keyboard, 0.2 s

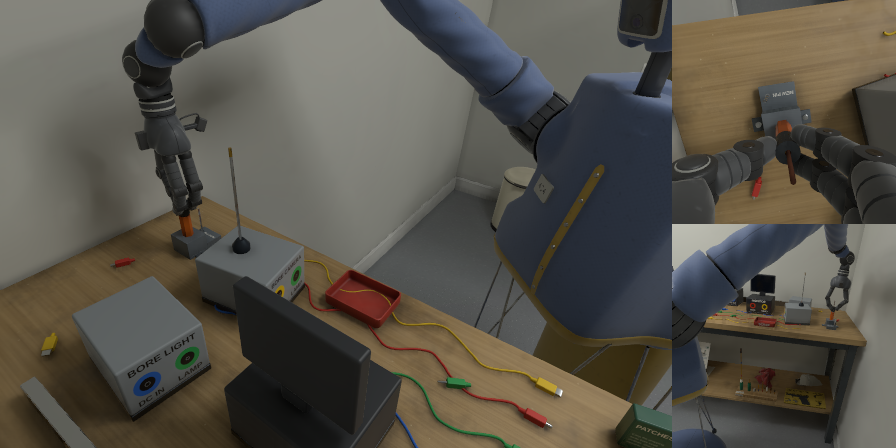R -302 429 724, 5 100 -4, 66 -6 -75, 11, tips 0 -17 176, 15 16 178, -15 16 178. Base. Camera 552, 2 55 84, 100 -3 0

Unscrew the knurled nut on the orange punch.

> a1 f1 s1 k1 q21 x11
